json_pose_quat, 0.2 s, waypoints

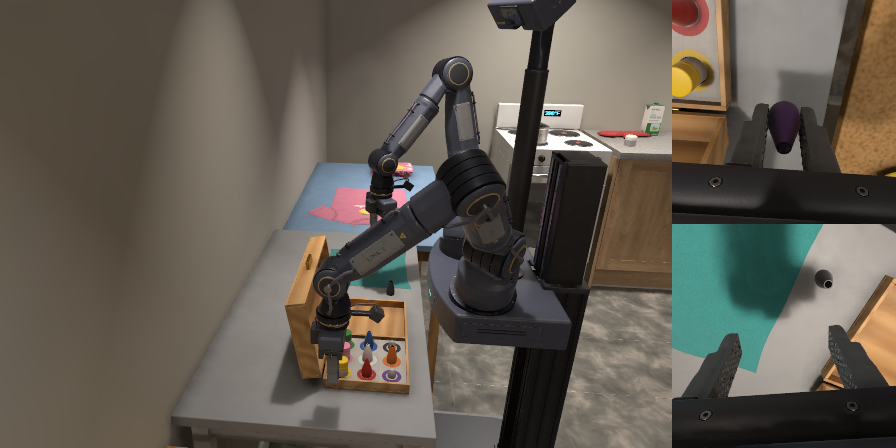R 320 -140 180, 0 -1 -100, -50 87 0, 70. L 402 410 99, 0 1 -100, 0 100 1, 24. Base. Camera 310 1249 783, 10 -92 -38, -99 -10 0
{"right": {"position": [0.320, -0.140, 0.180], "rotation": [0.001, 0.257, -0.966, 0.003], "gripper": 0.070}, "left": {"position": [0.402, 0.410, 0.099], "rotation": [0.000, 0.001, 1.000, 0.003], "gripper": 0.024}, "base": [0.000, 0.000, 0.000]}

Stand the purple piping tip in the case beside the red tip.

{"right": {"position": [0.320, -0.139, 0.180], "rotation": [0.008, 0.257, -0.966, 0.002]}, "left": {"position": [0.350, 0.369, 0.102], "rotation": [-0.002, 0.002, 1.000, 0.001], "gripper": 0.018}, "base": [0.001, 0.000, 0.000]}
